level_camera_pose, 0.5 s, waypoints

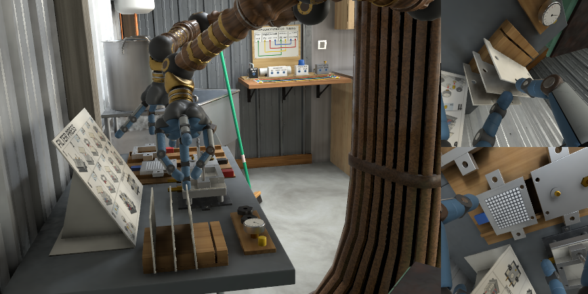R -210 343 1490, -7 100 1, 49 4 -87, 150, tips 0 -85 179, 146 0 158, 0 85 179, -146 0 158. L -91 324 1016, 8 79 -61, 99 0 12, 14, tips 0 16 179, 146 0 158, 0 -17 179, -146 0 158. Base. Camera 484, -1 25 97, 100 4 0
R448586623493600501549504413150t500500500i500500500m500500500r500500500 L477581504508579439599500512014t500500500i500500500m500500500r500500500 B500500500

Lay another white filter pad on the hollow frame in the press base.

R443591626504600500494500400150 Lt500500499
